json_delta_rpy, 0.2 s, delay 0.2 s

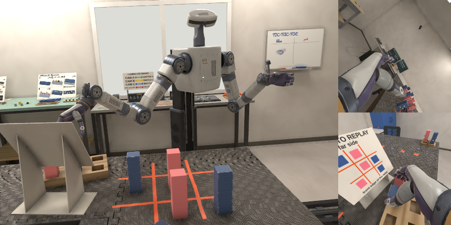R 136 -864 206, 57 -24 -79, -40 -92 0, 78, tips 15 0 125, 21 93 126, 4 94 125, -12 94 122, -28 95 107. L 507 131 361, 37 -92 16, -93 -38 -1, 96, tips 15 12 123, 21 -106 124, 4 -106 125, -13 -107 122, -28 -104 102. Base. Camera 1175 -1172 534, -75 61 -25, 64 77 -5

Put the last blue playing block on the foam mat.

{"right": {"position": {"x": 0.7, "y": -0.3, "z": -18.1}, "grip": 0.73, "thumb": {"thumb_x": -0.4, "thumb_y": 4.3, "thumb_z": -0.1}, "index": {"index_x": 0.0, "index_y": -4.0, "index_z": 0.0}, "middle": {"middle_x": -0.1, "middle_y": -5.5, "middle_z": -0.2}, "ring": {"ring_x": 0.0, "ring_y": -4.2, "ring_z": 0.0}, "little": {"little_x": -0.1, "little_y": -4.2, "little_z": 1.9}}}
